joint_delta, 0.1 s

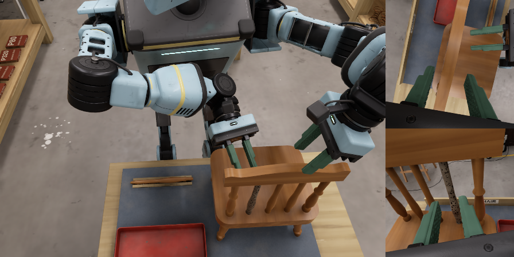R joints 140 2 -108 113 -147 87 -67, 537 78 302, 93 16 -34, 17 -99 1, 27. L joints 138 25 -72 58 108 -107 127, 602 160 435, -3 -33 -94, -100 10 -1, 44. Torso joints 353. Base. Camera 872 -94 921, -60 8 -79, 15 99 -1

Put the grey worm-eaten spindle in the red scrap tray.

R487498490475487484501500 L485509482529507528508500 T502 B500500500
